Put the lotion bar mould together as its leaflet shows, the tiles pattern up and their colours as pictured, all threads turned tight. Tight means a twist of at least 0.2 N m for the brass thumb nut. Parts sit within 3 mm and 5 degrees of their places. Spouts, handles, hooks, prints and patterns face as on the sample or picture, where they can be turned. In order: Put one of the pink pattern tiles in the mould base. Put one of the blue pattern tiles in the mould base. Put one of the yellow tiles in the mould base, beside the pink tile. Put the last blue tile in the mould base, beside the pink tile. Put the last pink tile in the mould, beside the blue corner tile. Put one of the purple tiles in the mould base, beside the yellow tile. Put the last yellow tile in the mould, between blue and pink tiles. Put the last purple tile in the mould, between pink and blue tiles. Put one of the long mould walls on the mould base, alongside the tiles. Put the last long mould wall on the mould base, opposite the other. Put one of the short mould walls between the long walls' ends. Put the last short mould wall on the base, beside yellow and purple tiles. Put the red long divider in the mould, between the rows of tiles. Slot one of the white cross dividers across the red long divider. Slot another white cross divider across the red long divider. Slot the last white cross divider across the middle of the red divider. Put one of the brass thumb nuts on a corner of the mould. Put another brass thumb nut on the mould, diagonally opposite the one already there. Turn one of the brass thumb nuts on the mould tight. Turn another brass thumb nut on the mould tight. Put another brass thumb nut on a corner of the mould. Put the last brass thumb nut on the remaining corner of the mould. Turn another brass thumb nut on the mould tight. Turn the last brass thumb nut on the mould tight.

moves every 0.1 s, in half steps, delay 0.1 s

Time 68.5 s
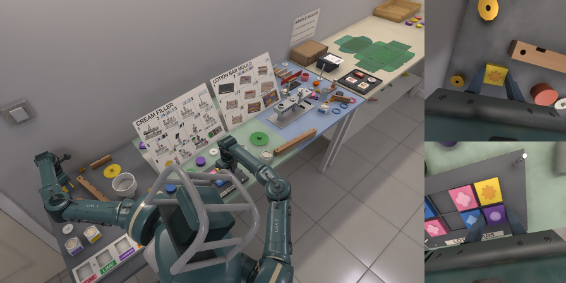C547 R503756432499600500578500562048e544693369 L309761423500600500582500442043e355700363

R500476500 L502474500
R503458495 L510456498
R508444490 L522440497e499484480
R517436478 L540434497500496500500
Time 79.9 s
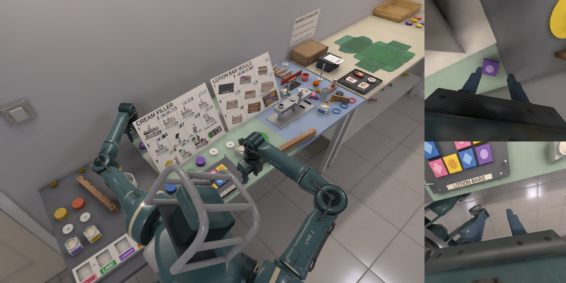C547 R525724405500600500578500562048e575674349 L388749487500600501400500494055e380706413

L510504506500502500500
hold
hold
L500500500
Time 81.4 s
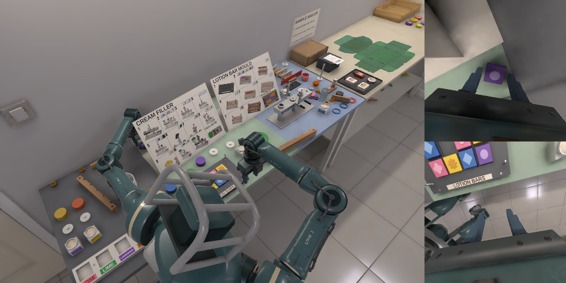C547 R525724405500600500578500562048e575674349 L389760488501600500400501496055e381709413

hold
hold
L500500500500500500491
hold
hold
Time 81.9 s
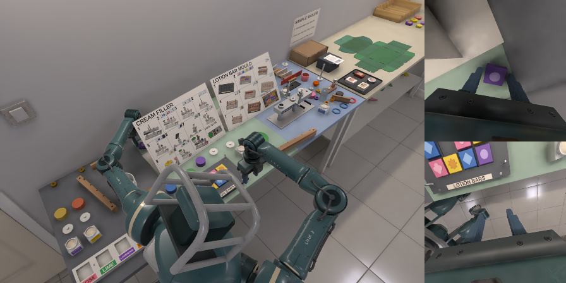C547 R525724404500600500578500562048e575674349 L389760488500600500400500495050e381709413

L500500500500500500491
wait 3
L500500500500500500491
hold
hold
L500492500
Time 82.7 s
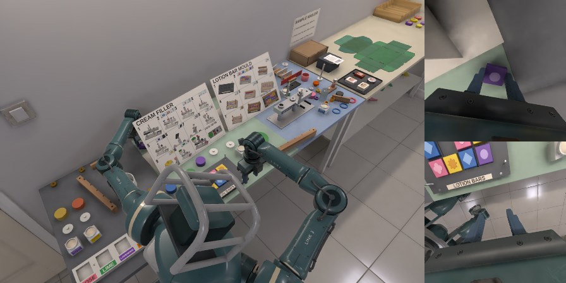C547 R525724404500600500578500562048e575674349 L389760488500600500400500495043e381709413

L498484500
L493472497
L488464494500498500500
L480458486500494500500
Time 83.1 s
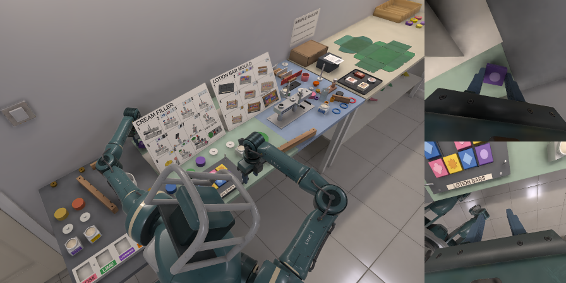C547 R525724405500600500578500562048e575674349 L389756488500600500400500495043e380707413

L472456478500490500500
L462456468500486500500
L456460459498484500500
L453460449498476500500
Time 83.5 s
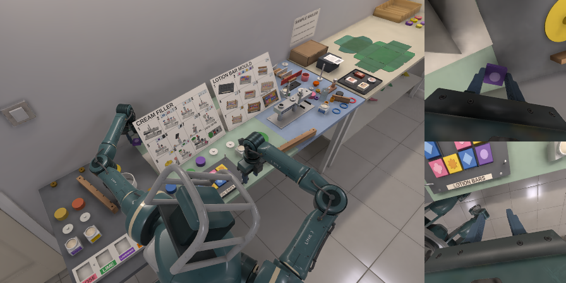C547 R525724405500600500578500562048e575674349 L381746482500600500401500486043e374703407

L454458441500468500500
L455454430500462500500
L460454423498458500500e457474430
L470458421498458500500e464480432
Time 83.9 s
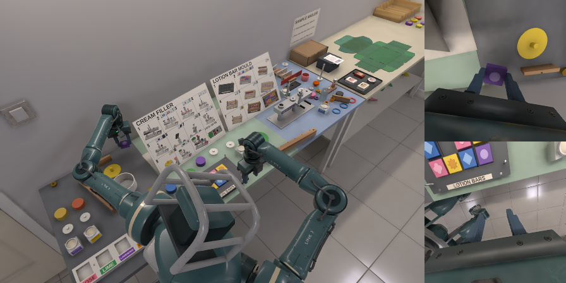C547 R525724404499600500578500562048e575674349 L371737468500600500408500461043e364696392

L482462422498462500500e470478431
L507468424498472500500e477476434
L533476429500482500500e483470436
L557484436e488472447
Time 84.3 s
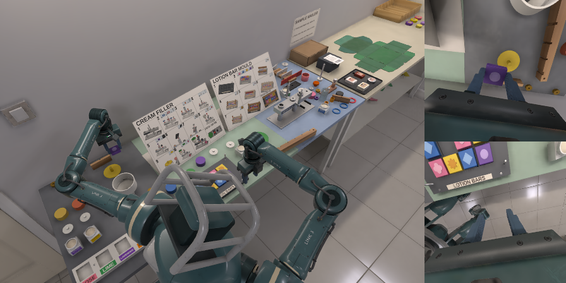C547 R525724404500600500578500562048e575674349 L370729451499600500421499439043e358690377

L576490439e494480464
L587496449500500498500e498490482
L592502463e500502502
L599506473e503510522
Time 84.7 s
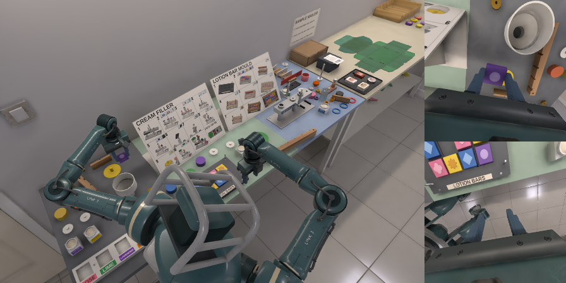C547 R525724404500600500578500562048e575674349 L387727438499600500422499437043e357688372

L604508478
L602508481
L602510481
L603510483
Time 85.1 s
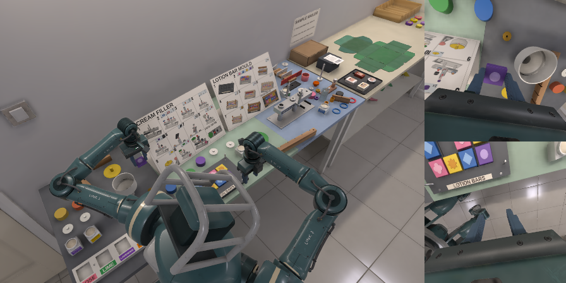C547 R525724404500600500578500562048e575674349 L410729433500600500422500437043e360691383

L599510485
L591512487
L578512490
L554508494
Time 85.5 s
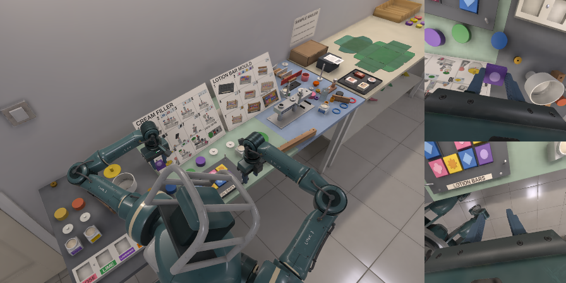C547 R525724405500600500578500562048e575674349 L431731430500600499422499438043e368699400

L532506497
L516502498
hold
hold
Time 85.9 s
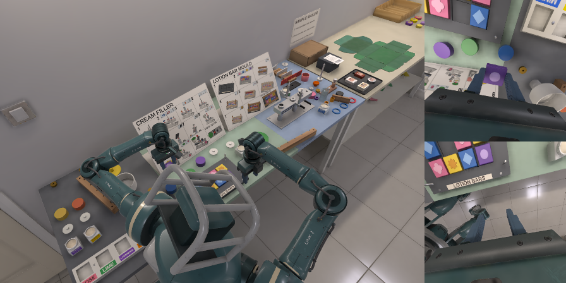C547 R525724405500600500578500562048e575674349 L438732429500600499422499438043e371701404

hold
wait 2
Le497494497
hold
hold
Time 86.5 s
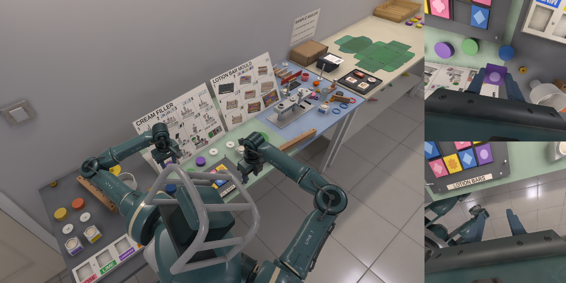C547 R525724404500600500578500562048e575674349 L438732430500600499422500438043e371700404

hold
Le500500500
Le500500500
Le500500500
Le500500500
Le500500500
Le500500500
Le500500500
Le500500500
Le500500500
Le500500500
Le500500500
Le500500500
Le500500500
Le500500500
Le500500500
Le500500500
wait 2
L502500500
L510502500
L522504499
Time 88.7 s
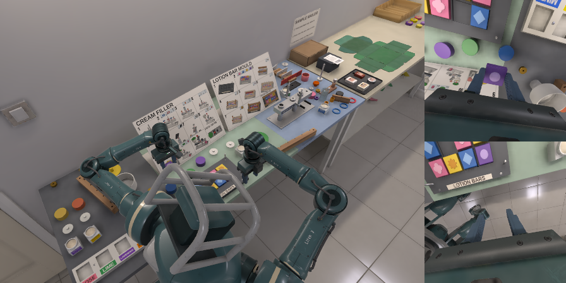C547 R525724404500600500578500562048e575674349 L438732429500600499422499438043e372701405

L542508496
L562512494
L579514494e565530559
L591516494502500498500e577514558
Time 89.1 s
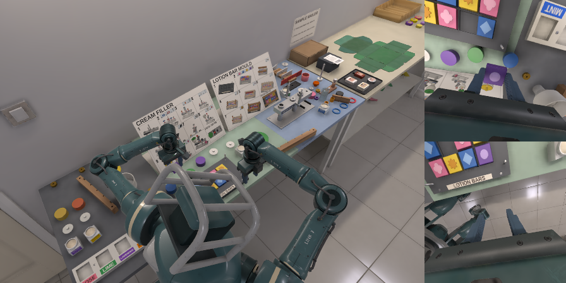C547 R525724404500600500578500562048e575674349 L449734429500600499422499438043e383707415

L595518493e576500552
L592520491e572490545
L578526492e565492534
L560532494e552502523
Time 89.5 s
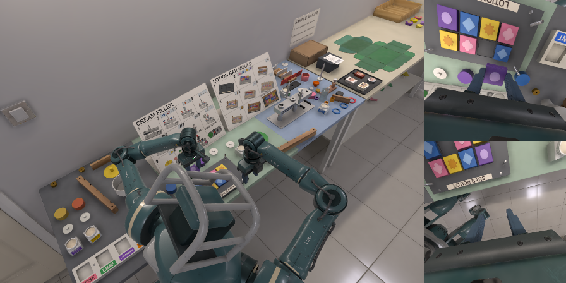C547 R525724405500600500578500562048e575674349 L469739427500600500422500438043e399706426

L540536497
L522534497
L508526498
L502516500
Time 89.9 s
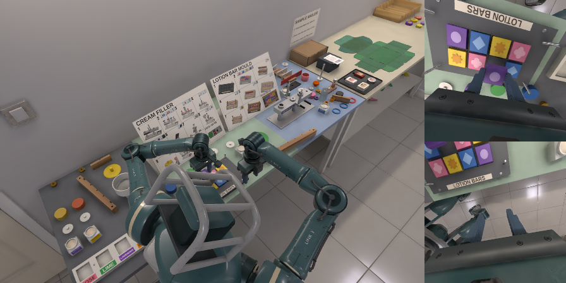C547 R525724405500600500578500562048e575674349 L477746426500600500422500438043e404709427

hold
hold
hold
L500504500
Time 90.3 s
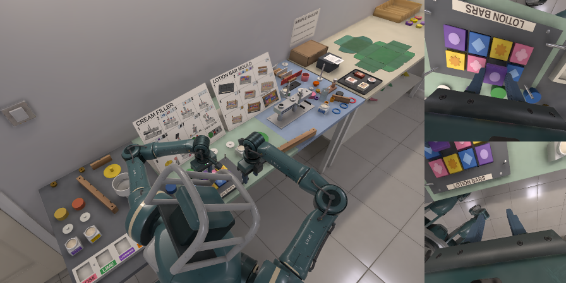C547 R525724404500600500578500562048e575674349 L477748426500600500422500438043e404709427

L500508500
L498512500
L498518500
L500522500
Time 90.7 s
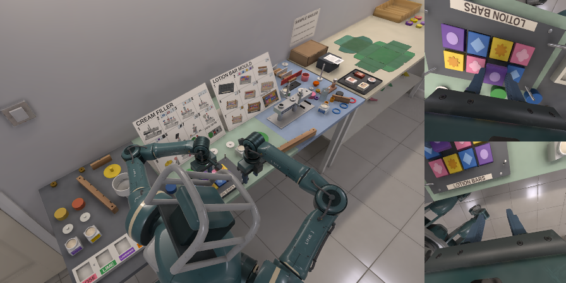C547 R525724404500600500578500562048e575674349 L477751426500600500422500438043e403710427

L500522500
L500518500
L500516498
L500512498
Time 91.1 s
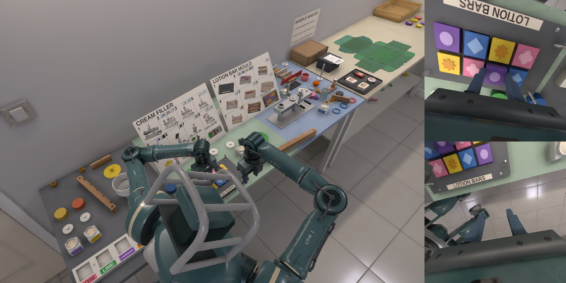C547 R525724404500600500578500562048e575674349 L477755426500600500422500438043e403712427

L500508500
hold
hold
L500500500500500500510
L500498500500500500505
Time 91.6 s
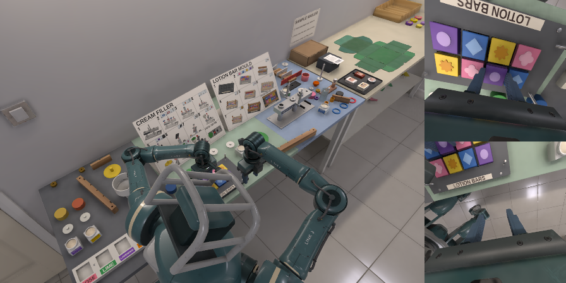C547 R525724404500600500578500562048e575674349 L477756426500600500422500438043e402712427

hold
hold
hold
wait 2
L500492502
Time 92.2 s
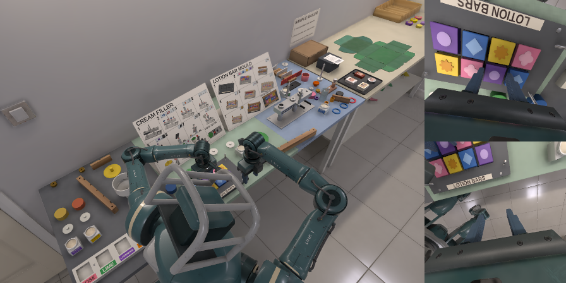C547 R525724404500600500578500562048e575674349 L477755426500600500422500438048e403712427

L500484500
L500472500
L500462500
L500456500
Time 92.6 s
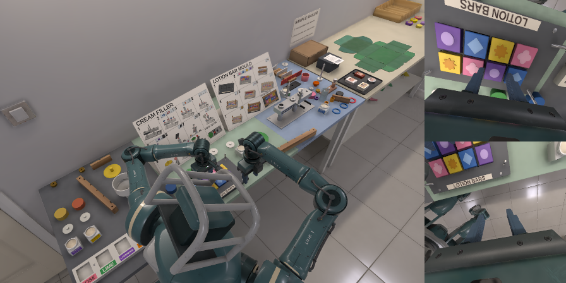C547 R525724405500600500578500562048e575674349 L477751426500600500422500438048e403710427

L500458500
L500468500
L498480500
L500490500
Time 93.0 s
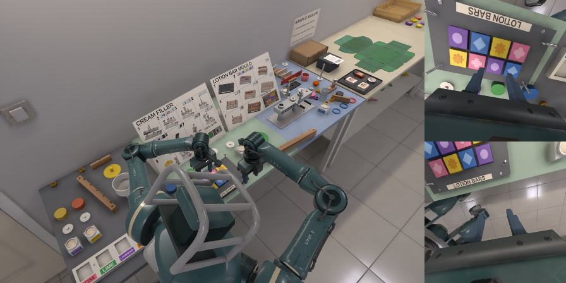C547 R525724404500600500578500562048e575674349 L477743426500600500422500438048e404708428

hold
hold
hold
B501499503
B503498511
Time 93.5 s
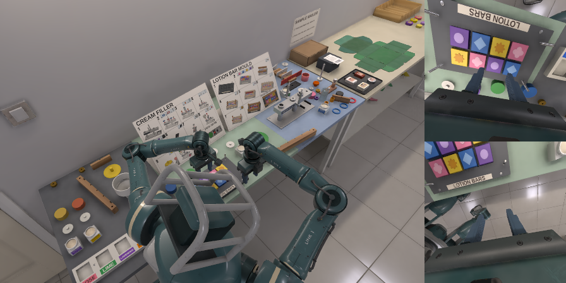C547 R525724405500600500578500562048e575674349 L477742426500600500422500438048e404707428

B506496523
B509493535
B513491546
B515489555
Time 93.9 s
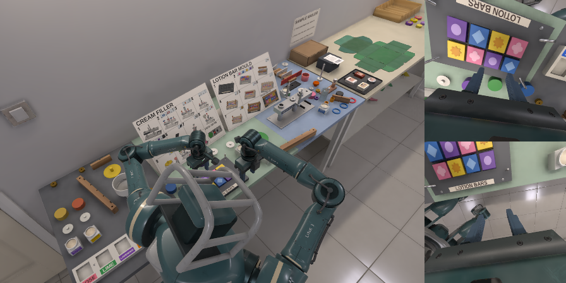C547 R521724410500600500573500568048e576674361 L471742427500600500427500431048e398707422

B517488562
B519487568
B520486572
B521486574
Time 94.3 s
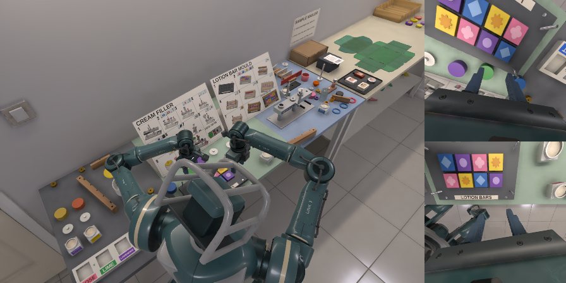C547 R510724422500600500558500582048e573674386 L457742429500600500442500418048e386707408

B521486575
B520487573
B519487569
B518488564
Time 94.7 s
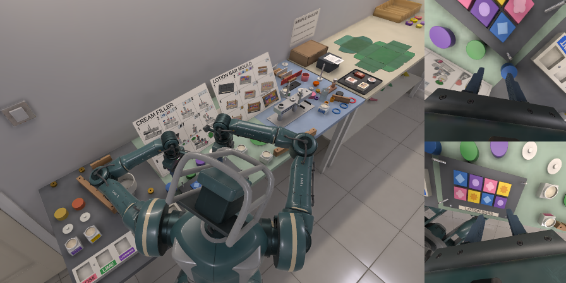C547 R494724432500600500538500593048e564674411 L442742427500600500462500407048e377707391

B516489557
B513491548
B510493537
B507495526
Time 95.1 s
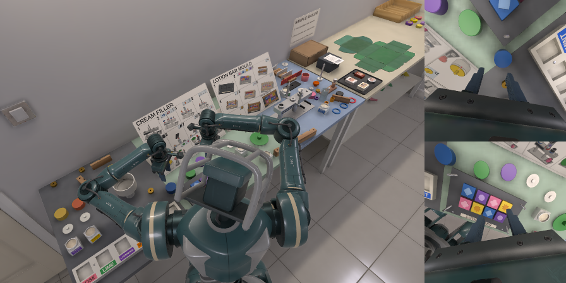C547 R481724437500600500522500598048e555674427 L431742424500600500478500402048e373707378

B503497514
hold
hold
hold
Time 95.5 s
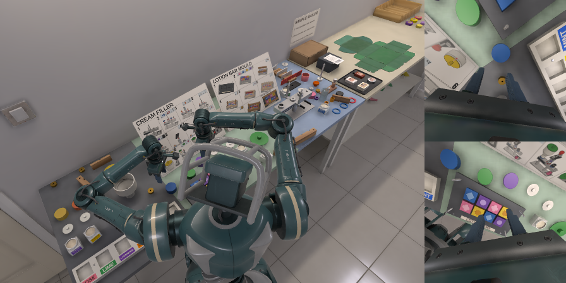C547 R479724438500600500518500598048e553674429 L428742422500600500482500402048e373707376

hold
R512502506500498500494 L500488500500500500494
R527504510500494500500 L498476500500498500500e498482500
R550508519500490500500 L491464498500492500500e497466497
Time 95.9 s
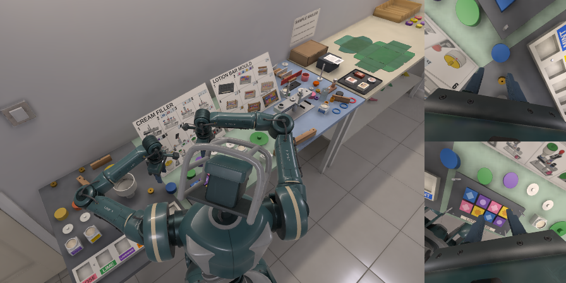C547 R480724438499600500517500599043e556674429 L428740422500600500482500402043e372706376

R570510529500488500500 L481456496500480500500e491460486
R586512536500484500500e541504501 L462462494500462500500e485464471
R595516538500482500500e582522489 L443474493500446500500
R599514539500482500500 L426486492500432500500
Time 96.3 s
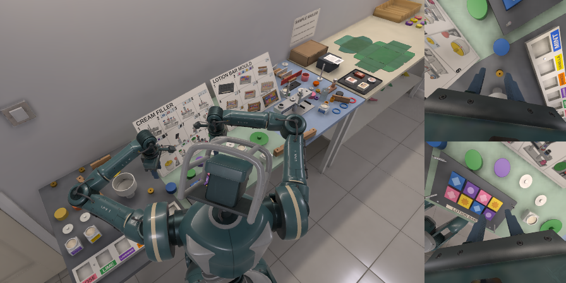C547 R496727445500600500506500600042e572678428 L422732421500600500504500400042e369699370

R600514541500482500500 L418494492500422500500
R600514541500482500500 L413498489500418500500
R599514539500482498500 L413500489500418500500
R600514541500480498500 L413500489498418500500
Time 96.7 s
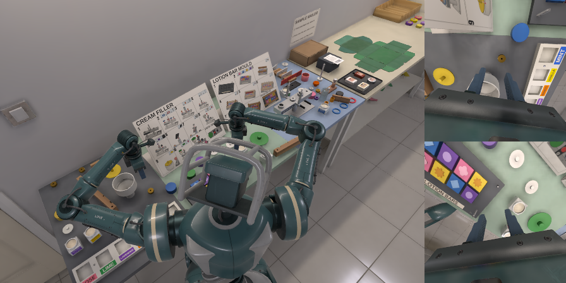C547 R519730454499600500492500600042e589683423 L403730419501600500560500420042e365699357

R597516539500480500500 L413502489498418500500
R599516539500482500500e553514469 L416500491500418502500
R600514541502482500500e546510469 L416498491500418502500
R600514541502482500500 L414500491500418502500
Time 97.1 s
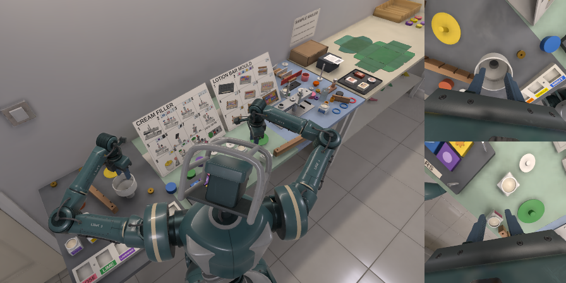C547 R541734463499600500478500597042e601687417 L384730417501600500596499471042e364699348

R597514539500480498500 L414500491500418500500
R597514539500480498500 L414500491500418500500
R599516539500482500500 L416502491500418500500
R600514541500482500500 L420504490500422502500
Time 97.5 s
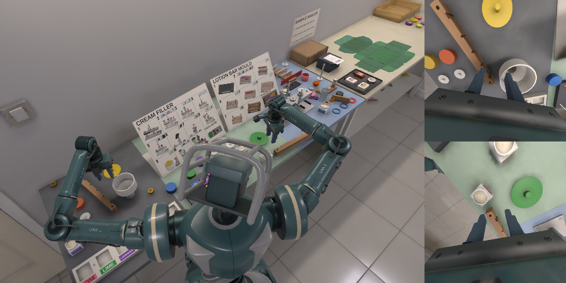C547 R562737472499600500464500593042e607691412 L365731414501600500594499534042e363700343

R597514539500480500500 L424510491500428502500
R590516537502482498500 L439528493500444500500
R586518536502484498500 L458544495500460500500
R570522527500486500500 L477552497500476502500
